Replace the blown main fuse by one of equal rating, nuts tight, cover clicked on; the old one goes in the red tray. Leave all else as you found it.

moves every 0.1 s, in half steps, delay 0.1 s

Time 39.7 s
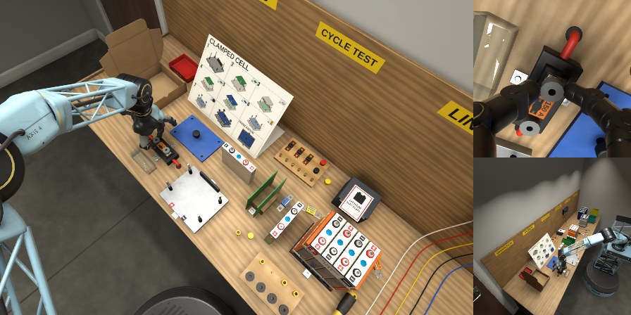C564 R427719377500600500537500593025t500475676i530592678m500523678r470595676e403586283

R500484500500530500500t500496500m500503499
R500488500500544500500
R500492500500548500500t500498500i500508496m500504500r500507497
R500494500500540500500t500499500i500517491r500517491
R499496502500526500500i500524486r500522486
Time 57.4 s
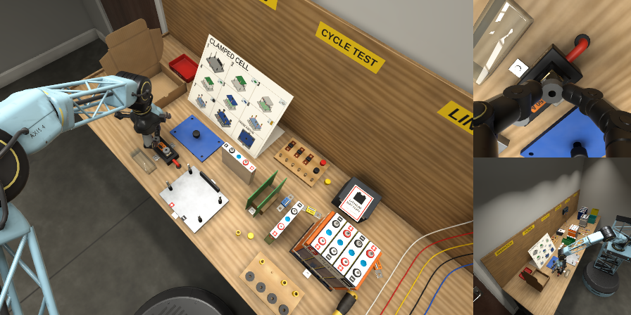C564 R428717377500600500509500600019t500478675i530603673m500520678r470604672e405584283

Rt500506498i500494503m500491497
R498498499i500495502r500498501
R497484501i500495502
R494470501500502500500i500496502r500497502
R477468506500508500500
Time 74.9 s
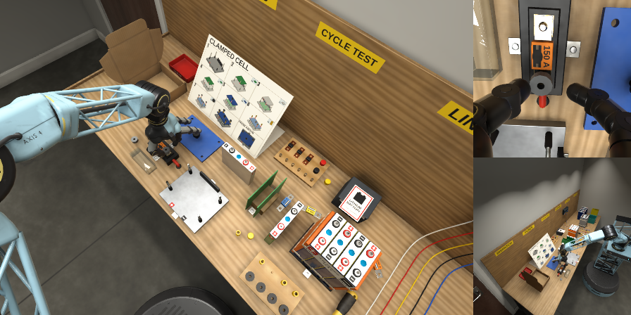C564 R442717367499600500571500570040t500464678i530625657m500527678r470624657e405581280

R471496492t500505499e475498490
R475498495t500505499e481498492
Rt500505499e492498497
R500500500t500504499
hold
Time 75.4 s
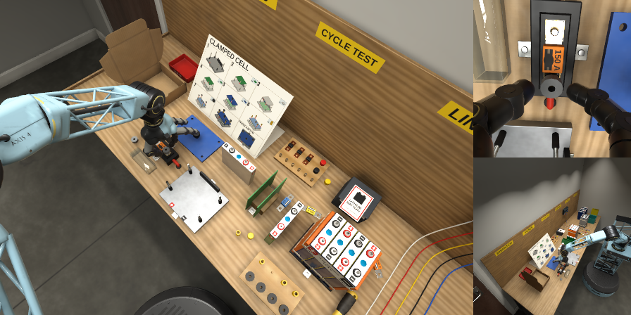C564 R438716366500600500571500570034t500469676i530625657m500527678r470624657e401580279

hold
hold
R496500517
R493500534
R498500542
R508500537
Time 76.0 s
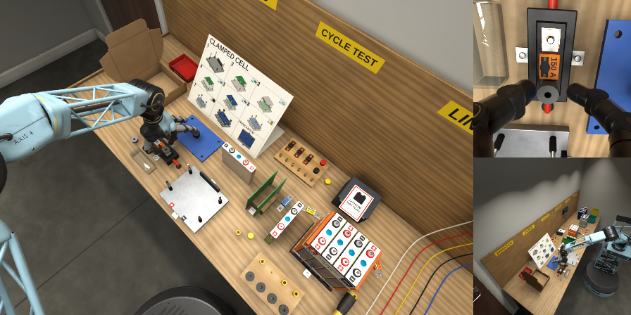C564 R437716371500600500571500570033t500470676i530625657m500527678r470624657e402584282

R522502525
R528508509
R516504499
R501502488
R492502480
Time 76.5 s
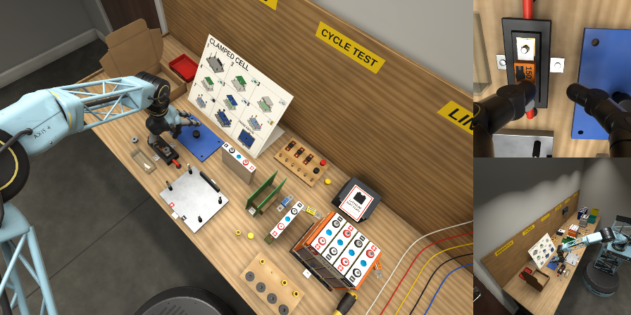C564 R441717375499600500572500570032t500471676i530625657m500527678r470624657e404586284

R493502475
R498500472t500496501
R505502472t500495501
R511502474t500495501
R516504477t500496501
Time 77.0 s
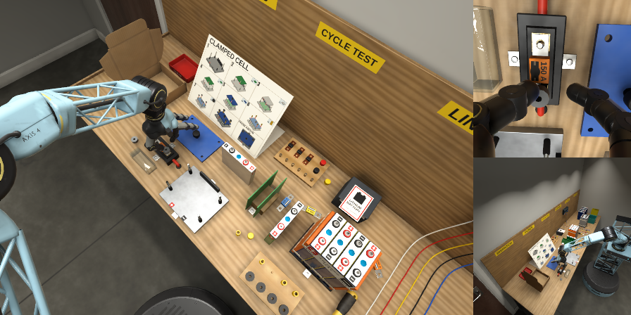C564 R439716370499600500572500570032t500472675i530625657m500527678r470624657e403582281

R520504482
R519504486499506497500
R498504489499536497500t500500501
R477502491498570499500
R475504495498588499500t500502501
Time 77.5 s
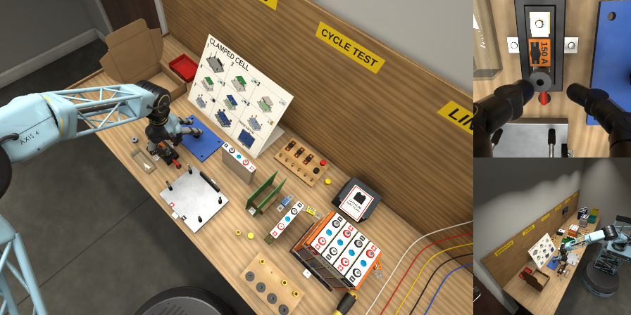C564 R441716366500600500583500556035t500468676i530625657m500527678r470624657e400582279

R488504497499588497500t500502500
R498506499501558498500t500502499
R500512500
R500510500
hold
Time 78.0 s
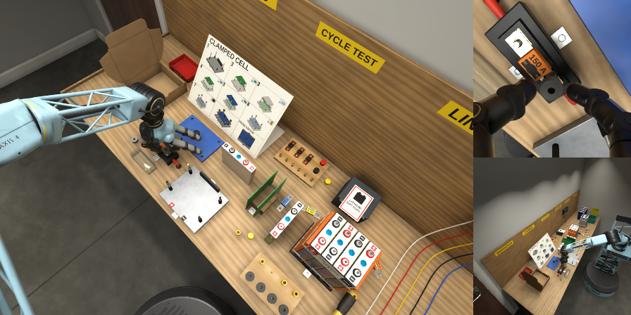C564 R439718366500600500600500508033t500470676i530625657m500527678r470624657e394586280

R497498501500500500500
hold
hold
R501500498t500501500m500498500
R501500498500498500500t500505500m500495500e497504501
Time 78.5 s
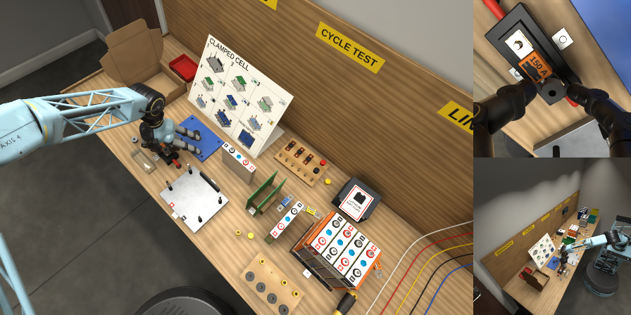C564 R438718366500600500600500508032t500471676i530625657m500526678r470624657e393586280

Rm500495500e497504501
Rt500505500m500495500
Rt500505500m500496500
R500500500500494500500t500502499m500495498
R500500500500466500500t500507497i500496504m500487495r500496504
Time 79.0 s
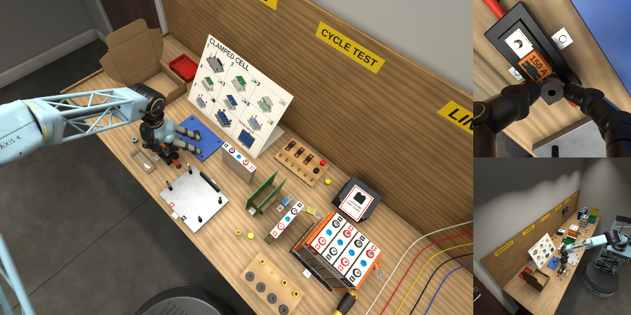C564 R438718366500600500599500510023t500476676i530625657m500522679r470624657e393586280

R500500500500436500500t500512495i500493506m500480491r500493506
R500498500502420501500t500513495i500493506m500479491r500493506
R500496500502416501500i500492506m500479492r500492506
R500496500500416500500i500492506r500492506e533482498
R500496500500416500500i500492506r500492506
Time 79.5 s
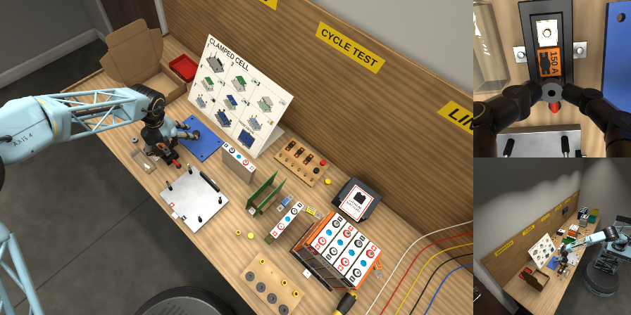C564 R438719366500600500569500572019t500477675i530615665m500520677r470615665e402581279

R500496500499416502500t500513496i500492505r500492505
R501496498499424502500i500492505r500492505
R500494500500452500500i500493504r500492505
R498492499i500493504r500492505
R500492500i500494503r500493504
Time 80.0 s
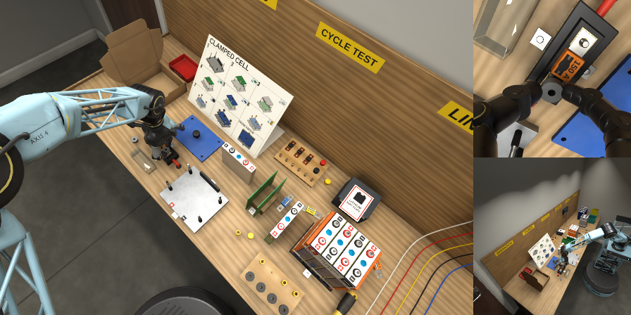C564 R438718366500600500523500597019t500477675i530604672m500520678r470603673e409578279

R500492500
Ri500496502
Rt500513495i500496502r500498501
Rt500510496i500497501m500484494
R501498498t500503499i500501500m500495498r500499500
R501500498t500499500i500503499m500501500r500501500
R500500500
Rt500499500
Rt500499500m500501500
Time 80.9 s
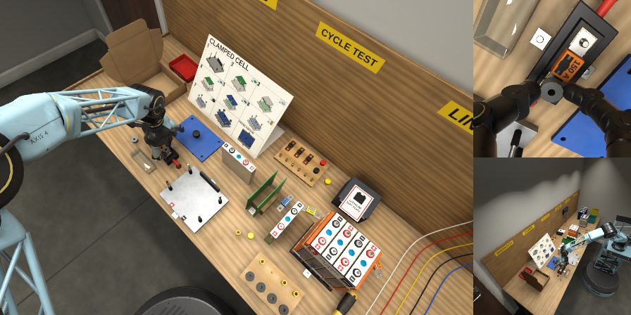C564 R438718366500600500524500597023t500475676i530600674m500522678r470599675e409578279

R499502497500506500500t500497500m500503500
R499502497500534500500t500496500m500504500
R500500500500566500500
R497500501500580500500t500499500i500505497r500506496e457518502
R500500500500584500500i500513492m500501500r500511493
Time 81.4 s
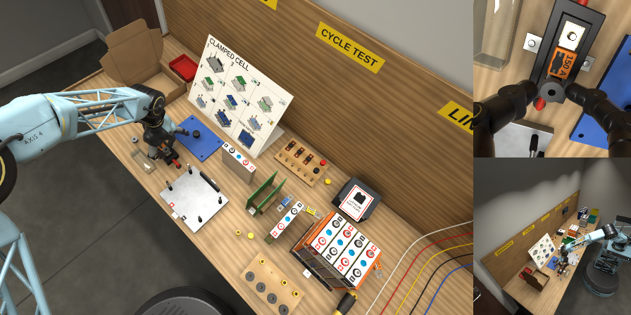C564 R439718366500600500560500580031t500471676i530601674m500526678r470600675e404580279

R500500500500584500500i500519487r500513492
R500500500500584500500i500518487m500501500r500515490
R500500500498582499500i500512490r500514490
R498500499498576499500i500507494r500510492
R500500500500548500500i500504497r500507494
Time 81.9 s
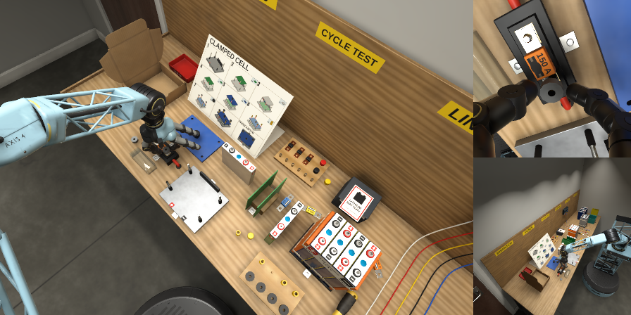C564 R438718366500600500599500515031t500472676i530622659m500526678r470620661e394586280

Rr500505496
R500500500500502500500i500501499
hold
hold
Rt500502500m500497500
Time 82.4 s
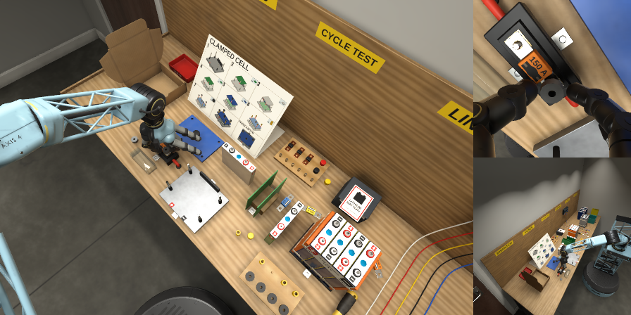C564 R438719366500600500600500508031t500472676i530624657m500527678r470625657e393586280

R500498500500502500500t500505500m500494500
Rt500505500
Rt500505500m500495500
Rt500503499i500500501m500495498r500499501
R500500500500494500500t500508497i500495505m500487495r500496504
R501500498500464500500t500513495i500493506m500479491r500493506e508494498
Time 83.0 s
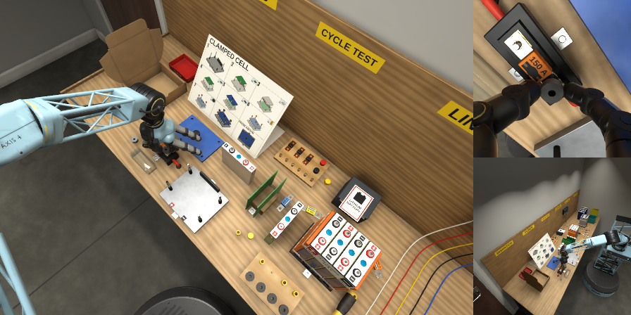C564 R438718366500600500600500507023t500476676i530625657m500522678r470624657e394586280

R500500500500432500500t500513495i500491507m500478491r500492507
R500498500502416501500t500514495i500491507m500478491r500490508
R501498498502416501500i500492506r500493505
R501496498500416500500i500492505r500494504
R500496500500416500500i500492505r500496503
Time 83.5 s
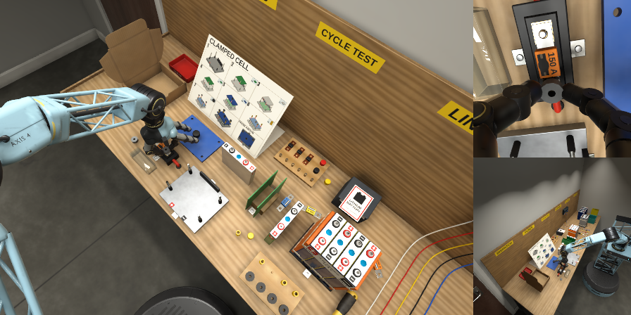C564 R438718366500600500569500572020t500477675i530611668m500520678r470610669e402581279

R501496498500416500500i500492505r500495503
R501496498500424500500i500492505r500495503
R500494500499452502500i500492504r500498501e518492498
R500492500i500495502r500497502
R501492498500498500500
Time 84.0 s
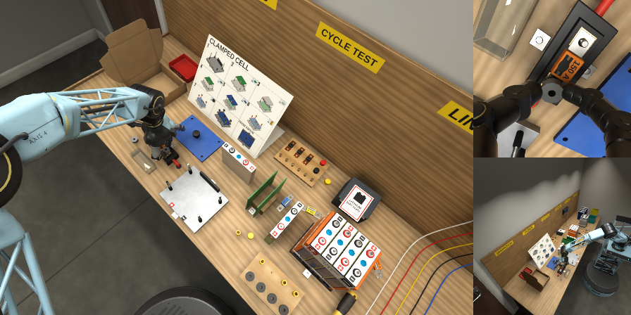C564 R438718366500600500523500597020t500477675i530600674m500520678r470606671e409578279

Ri500496502r500497502
Ri500496502r500499500
hold
R500498500
R499484502r500497501
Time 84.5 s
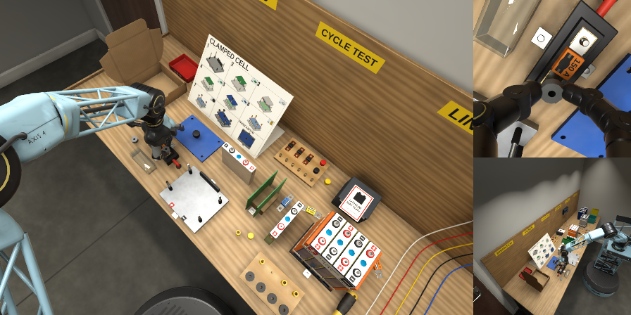C564 R439717366500600500523500597020t500477675i530595676m500520678r470603673e408578279

R498470506500502500500r500495502
R496466524500506500500
R494474547500508500500r500495502
R491484574500512500500
R490490593500518500500
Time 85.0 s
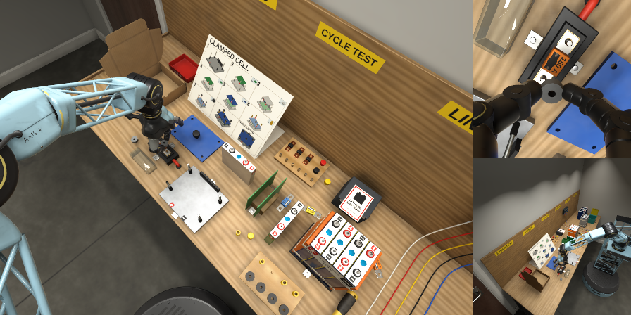C564 R437711373500600500528500596020t500477675i530595676m500520678r470597675e408581281

R487502603500520500500
R488516606500518500500
R490536588502516501500
R491554566503512499500
R495564543503508499500
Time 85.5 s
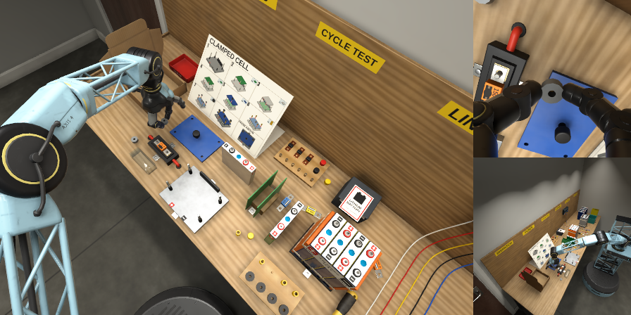C564 R434715398500600499543501590020t500477675i530595676m500520678r470596676e411605295

R497568525502504501500
R500558510
R501540503
R498518499
hold
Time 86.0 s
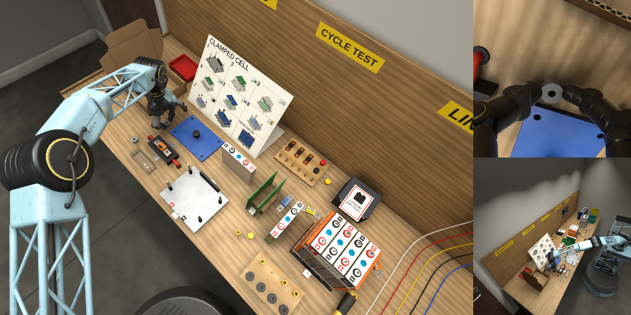C564 R434729403500600499545501589020t500477675i530595676m500520677r470596676e412615299

hold
Rt500510496m500484494
R501500498t500503499m500494499
Rt500499500m500501500
hold
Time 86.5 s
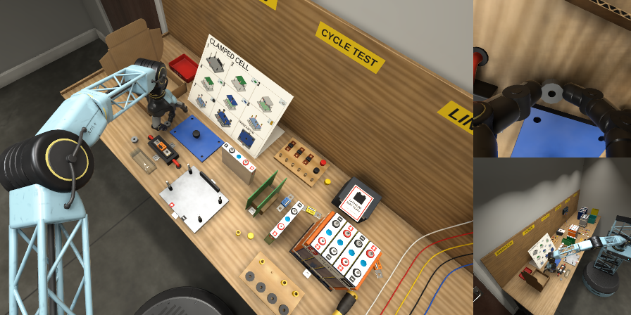C564 R434729403500600500545500589022t500476675i530595676m500521678r470596676e412614299

Rt500499500
Rt500499500m500500499
Rt500497500m500502500
Rt500493500i500510495m500506500r500510495
Ri500517491m500507500r500519489
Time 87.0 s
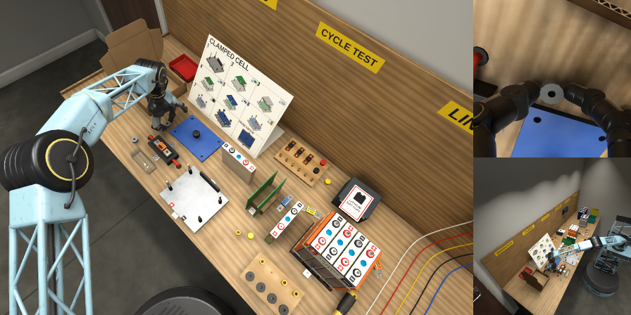C564 R434729403500600499545501589028t500473676i530596676m500524678r470597675e412614299

Rt500496500i500520488m500505500r500520488
R500496500t500499500i500516489m500502500r500518488
R500478500i500513490r500512491
R500458500i500510492r500508494
R500438490500502500500e488460482
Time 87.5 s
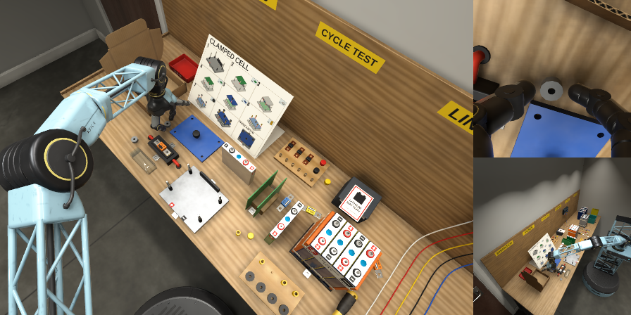C564 R434723403500600500546500589036t500469676i530622659m500529678r470623659e412612298

R499432477500506500500r500502498
R497438454500512500500
R498454436500520500500i500501499r500501499
R498474414500526500500
R497492398498530499500
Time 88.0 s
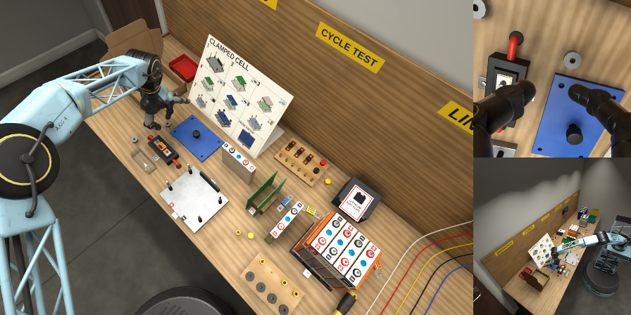C564 R433711389499600501558500582036t500469676i530624657m500529678r470625657e406592288

R498506404498528499500
R497516423498522499500
R498528453498514499500
R499534477498508499500
R500538493
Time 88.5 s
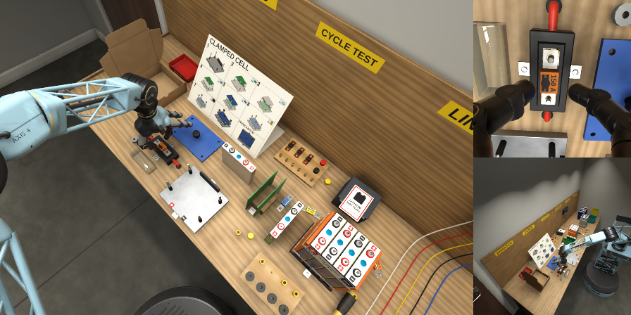C564 R433716372500600501571499570036t500469676i530625657m500529678r470625657e400583280

R499534497
R500520500
hold
hold
hold
Rt500503500m500498500
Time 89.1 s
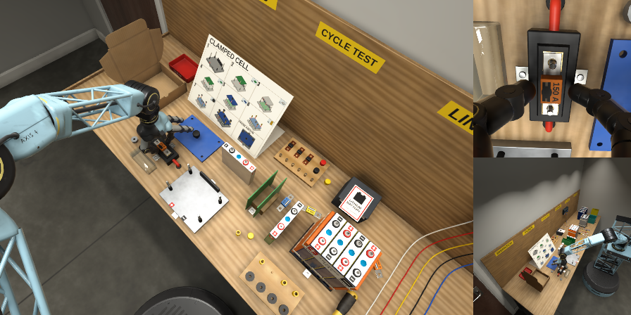C564 R433721372500600500572500570036t500469676i530625657m500529678r470625657e400586282

R500500500500502500500t500507500m500494500
Rt500510500m500491500
Rt500504500m500496500
Rt500505500m500496500
Rt500501499
Rt500506498i500496504m500491497r500495504
